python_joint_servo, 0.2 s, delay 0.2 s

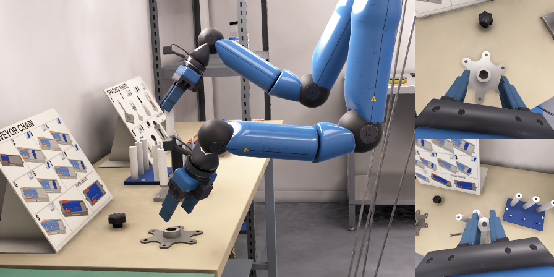R joints -3 20 105 14 -88 162, 647 -131 248, 57 28 -78, 43 -90 0, 22. L joints 22 0 99 29 -78 126, 524 283 70, 50 -30 -81, -51 -86 0, 61. Torso joints 796. Base. Camera 145 1692 517, 20 -96 -19, -98 -20 -5
right.servo_j([-0.054, 0.347, 1.830, 0.247, -1.533, 2.823])
right.gripper.move(0.022)
left.servo_j([0.387, 0.005, 1.726, 0.501, -1.354, 2.202])
left.gripper.move(0.061)
torso.move(0.796)
base.move(0.000, 0.000, 0.000)

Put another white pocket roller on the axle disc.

right.servo_j([-0.056, 0.301, 1.763, 0.249, -1.424, 2.796])
right.gripper.move(0.010)
